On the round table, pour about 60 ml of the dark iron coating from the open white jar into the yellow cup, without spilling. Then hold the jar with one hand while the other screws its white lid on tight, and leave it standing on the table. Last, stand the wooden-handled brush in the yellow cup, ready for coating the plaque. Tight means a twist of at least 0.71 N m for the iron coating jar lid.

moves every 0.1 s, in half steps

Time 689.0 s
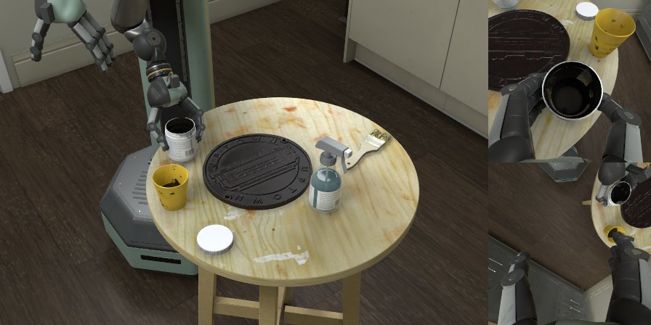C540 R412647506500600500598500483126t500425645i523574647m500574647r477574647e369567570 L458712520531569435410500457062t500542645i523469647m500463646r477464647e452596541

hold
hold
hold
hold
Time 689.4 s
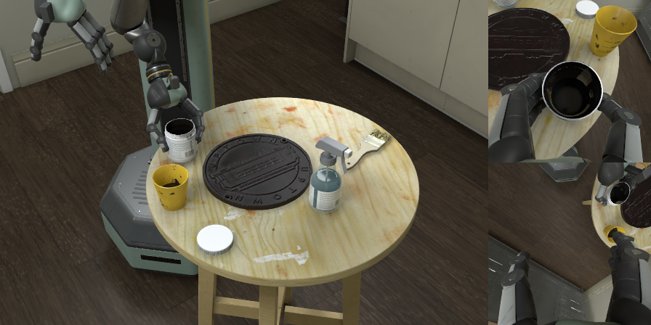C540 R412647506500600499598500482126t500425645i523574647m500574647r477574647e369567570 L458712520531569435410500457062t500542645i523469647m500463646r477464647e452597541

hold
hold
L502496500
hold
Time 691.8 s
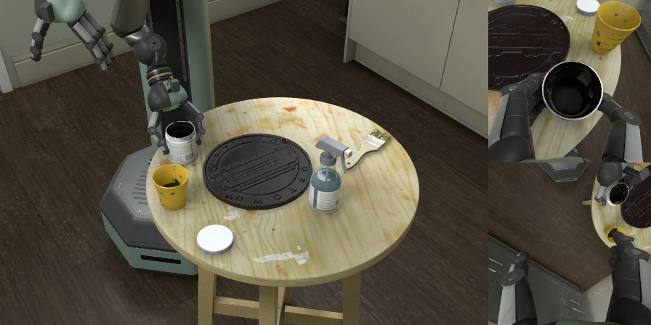C540 R412647506500600499598500483126t500425645i523574647m500574647r477574647e369567570 L458714520531569435410500457062t500542645i523469647m500463646r477464647e451599541

L501500502t500485498i500507499m500508499r500509499
Lt500501500i500500501m500500501r500500501
Li500499500m500499500r500499500
L500498502
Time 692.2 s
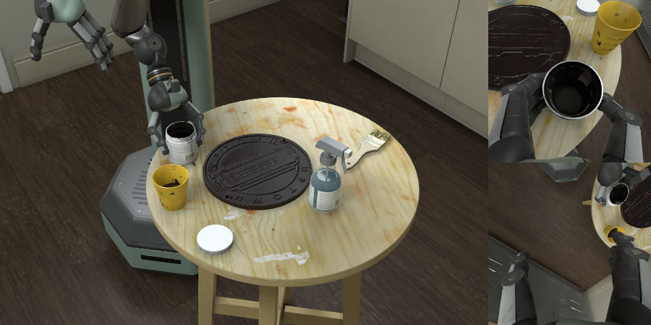C540 R412647506500600499598500482126t500425645i523574647m500574647r477574647e369567570 L458714520531569435410500457065t500544645i523468647m500461647r477462647e451599541

Lt500499500i500499499m500499499r500499499
Lt500501500i500499500m500499500r500499500
Lt500505500i500494500m500495500r500494500
Lt500509500i500486500m500492500r500489500
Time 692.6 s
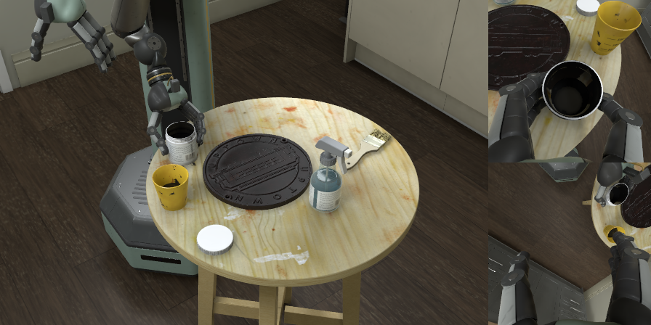C540 R412647506500600499598500482126t500425645i523574647m500574647r477574647e369567570 L458714520531569435410500457068t500546645i523465647m500459647r477460647e451599541

Lt500511500i500483500m500489500r500488500
Lt500508500i500486500m500491500
Lt500503500
Li500497500
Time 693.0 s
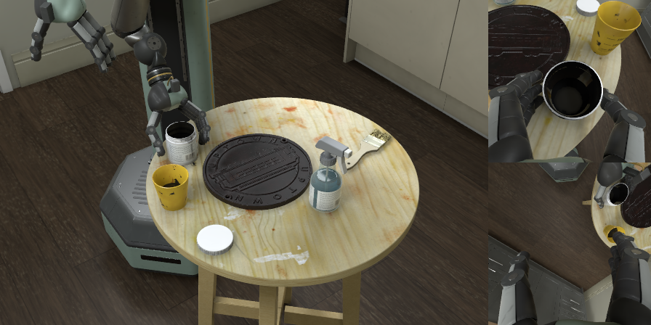C540 R412647506500600499598500483126t500425645i523574647m500574647r477574647e369567570 L458714520531569435410500457088t500555645i523449647m500449647r477449647e451599541

Lt500499500
Lt500498500i500501500m500501500r500501500
R501504506503504497500t500503500i500496500m500496500r500496500 L499488504t500502500i500498500m500497500r500497500
R500514510507512489500t500507500i500493500m500493500r500493500 L498470508t500503500i500497500r500496500
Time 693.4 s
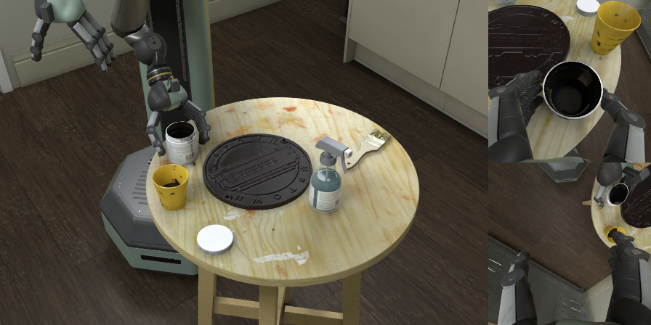C540 R412647506500600500598500482126t500425645i523574647m500574647r477574647e368567570 L458714520531569435410500457087t500553645i523448647m500448647r477449647e451598541

R499528514513522480500t500510500i500490500m500490500r500490500 L496446509502498500500
R497540520519530472500t500510500i500490500m500490500r500490500 L493426511505496503500
R499546522522532468500t500509499i500490499m500490499r500490499 L502426490516484510500e588402512
R499544522521530470500t500507499i500490499m500490499r500490499 L513440462530468519500e647408504
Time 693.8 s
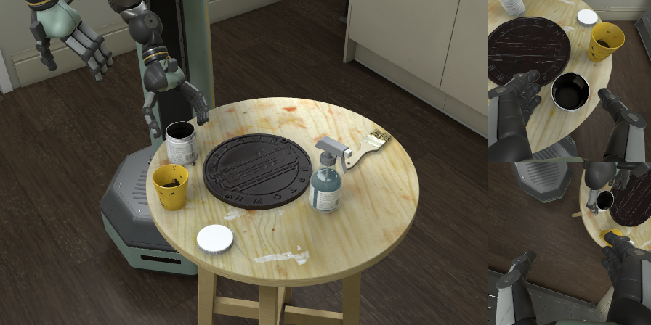C540 R412654509517598509592487464107t500436646i523561647m500561647r477561647e353577565 L457701522531572438411500454093t500556645i523445647m500446647r477445647e462582544

R503544521521530472500t500506500i500496500m500496500r500496500 L518452439539460528500e675442498
R507552522521532472500t500506500i500497500m500497500r500497500 L528464416537456533500e677496488
R508564527523534471500t500501501i500496501m500496501r500496501 L533476401533452534500e653542480
R509576531524536469500t500496500i500499500m500499500r500499500 L537484394530452532500e614566477
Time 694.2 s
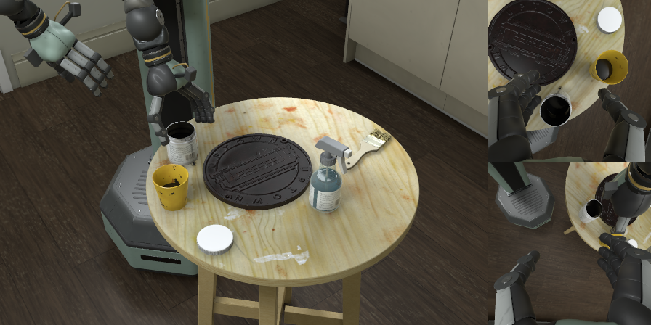C540 R413667515544588518575476438093t500442645i523554647m500554647r477554647e336594564 L463692504527593474433498426093t500556645i523445647m500446647r477445647e497579542

R509582533524536469500t500500499i500499500m500499500r500499500 L538490392524452530500e569566479
R512574529522536468500t500504500 L536500398516454526500
R515564524522536466500t500513500i500495500m500495500r500495500 L536508400509456523500
R518554521520536466500t500502500i500501500m500501500r500501500 L536514400506458520500
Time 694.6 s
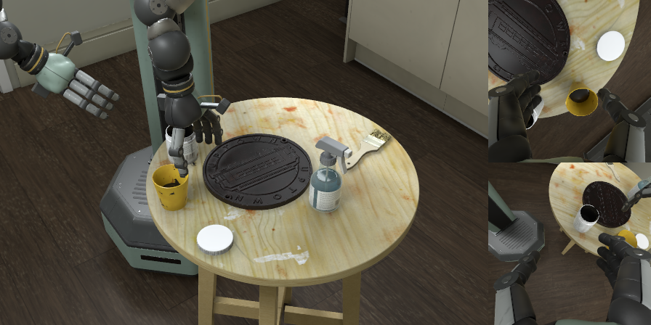C540 R416681520565574518552474418092t500443645i523553647m500553647r477553647e319619568 L470692484513599494459500409093t500556645i523445647m500446647r477445647e507591538

R519548517520536468500t500501500i500501500m500501500r500501500 L533520401504460517500e465574467
R522548513519536470500 L532530407503466513500
R528546511517534469500 L532538417502472509500
R536548513518534467500 L525532430499478506500
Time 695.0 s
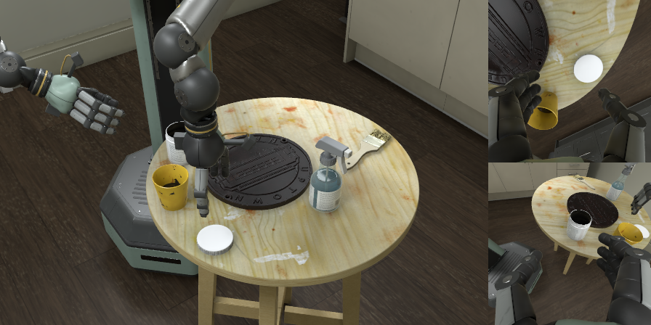C540 R421692522584554508522479405089t500446645i523553647m500553647r477553647e311640577 L477698463502600501486501401093t500556645i523445647m500446647r477445647e496607531

R540550512518536465500e494592544 L516522450497486503500
R549554511518536465500 L508510475
R549554509518536467500 L501500494496498499500
R543542510514530475500
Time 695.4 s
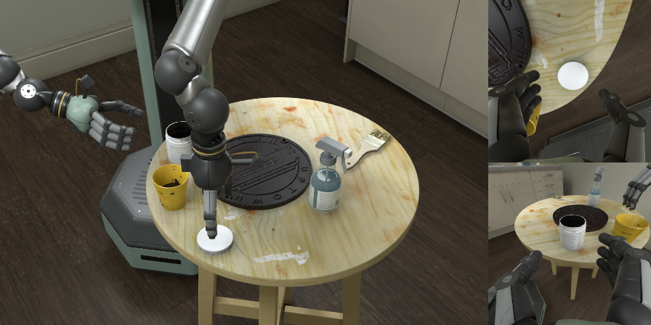C540 R432704524595529488489494401089t500446645i523553647m500553647r477553647e312660587 L480702454500600500495500400093t500556645i523445647m500446647r477445647e486616530

R529528507508522481500
R518516504505512489500
hold
hold
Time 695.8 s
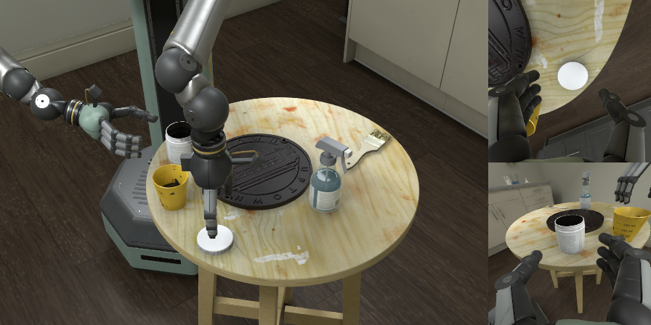C540 R436708524596521479479500402089t500446645i523553647m500553647r477553647e314668591 L480702454500600500495500400093t500556645i523445647m500446647r477445647e486616530

hold
hold
hold
R501498502
